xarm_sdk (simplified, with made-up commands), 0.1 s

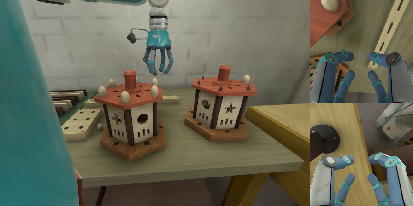R 421 -284 235, -1 -1 -100, 5 100 -1, 39, tips 0 -26 123, 26 0 123, 0 26 123, -26 0 123. L 446 422 176, 5 8 -100, -46 89 5, 39, tips 0 26 123, 26 0 123, 0 -26 123, -27 0 123. Base. Head 52 24. Camera 156 72 255, 56 72 -42, 78 -62 -2
right.set_servo_cartesian([421.2, -284.0, 234.9, -179.5, -0.6, 177.0])
right.set_gripper_position(264)
right.move_thumb(0.0, -26.1, 122.6)
right.move_index(26.4, 0.0, 123.0)
right.move_middle(0.0, 26.5, 122.7)
right.move_ring(-26.0, 0.0, 122.6)
left.set_servo_cartesian([446.3, 421.9, 175.7, 177.4, 4.4, -153.1])
left.set_gripper_position(266)
left.move_thumb(0.0, 26.4, 123.3)
left.move_index(26.1, 0.0, 123.0)
left.move_middle(0.0, -26.5, 123.1)
left.move_ring(-26.8, 0.0, 122.8)
base.move(0.0, 0.0, 0.0)
head.move(51.7, 24.2)

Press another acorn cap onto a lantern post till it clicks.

right.set_servo_cartesian([421.1, -284.0, 235.1, -179.5, -0.5, 177.0])
right.set_gripper_position(263)
right.move_thumb(0.0, -26.2, 122.6)
right.move_index(25.8, 0.0, 122.9)
right.move_middle(0.0, 26.1, 122.7)
right.move_ring(-26.1, 0.0, 122.6)
left.set_servo_cartesian([412.4, 456.3, 159.4, 178.1, 3.6, -152.6])
left.set_gripper_position(267)
left.move_index(26.2, 0.0, 122.3)
left.move_middle(0.0, -27.0, 123.1)
left.move_ring(-26.9, 0.0, 122.7)
